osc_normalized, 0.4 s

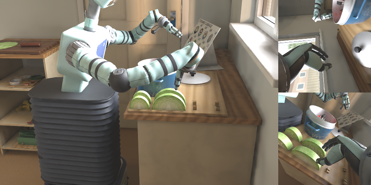R 545 -237 129, -26 0 -97, 1 100 0, 37, tips 12 15 105, 18 64 106, 3 64 106. L 540 259 244, 77 0 -64, -22 94 -25, 20, tips 13 -23 104, 17 -56 106, 3 -56 106. Base. Camera 578 -1464 589, -15 92 -37, 99 15 -3

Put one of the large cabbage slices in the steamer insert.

[0.012, -0.004, -0.149, 0.000, 0.000, 0.000, 0.07, 0.000, 0.000, 0.000, 0.000, 0.000, 0.000, 0.000, 0.000, 0.000, 0.000, 0.000, 0.000, 0.000, 0.000, 0.000, 0.50, 0.000, 0.000, 0.000, 0.000, 0.000, 0.000, 0.000, 0.000, 0.000, 0.000, 0.000, 0.000]
